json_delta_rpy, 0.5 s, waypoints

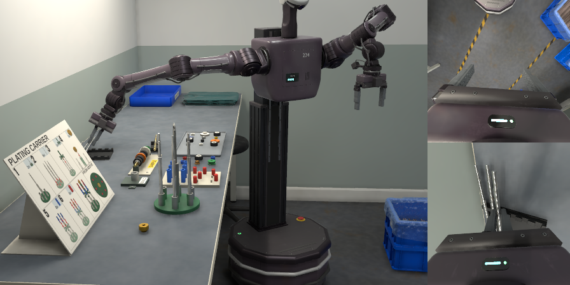R -141 -877 44, -1 -55 -83, 31 79 -53, 10. L 505 76 231, 0 0 -100, 0 100 0, 110. Base. Camera 2021 -1296 659, -87 40 -28, 42 91 -1

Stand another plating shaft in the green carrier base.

{"right": {"position": {"x": 126.5, "y": 30.4, "z": 89.2}, "rotation": {"roll": -6.9, "pitch": 19.6, "yaw": 21.9}, "grip": 0.00}, "left": {"position": {"x": 0.7, "y": 0.7, "z": -0.5}, "rotation": {"roll": -0.1, "pitch": 0.0, "yaw": 0.0}}, "base": {"forward": -0.1, "left": 0.0, "turn_left": 0.0}}
